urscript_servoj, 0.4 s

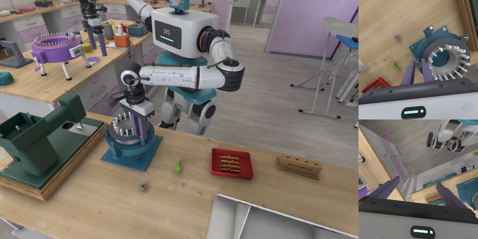R joints -16 126 26 114 -56 82 -146, 376 -332 303, 0 0 -100, 0 100 0, 128. L joints 90 49 -90 93 90 -90 -125, 499 266 161, 1 0 -100, 19 -98 0, 22. Torso joints 373. Base. Camera 743 760 685, -52 -57 -64, -75 66 2
servoj([-0.2789, 2.1979, 0.4457, 1.9845, -0.9782, 1.4234, -2.5437]) # right
rq_move(0) # right
servoj([1.5745, 0.8516, -1.5686, 1.6318, 1.5640, -1.5726, -2.1737]) # left
rq_move(211) # left
set_torso([0.373])
set_base([0.000, 0.000, 0.0000])

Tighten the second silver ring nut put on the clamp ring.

servoj([-0.2768, 2.1963, 0.4446, 1.9859, -0.9792, 1.4235, -2.5436]) # right
servoj([1.5792, 0.8429, -1.5732, 1.6262, 1.5772, -1.5770, -2.8202]) # left
rq_move(181) # left
set_base([0.000, 0.000, -0.0001])
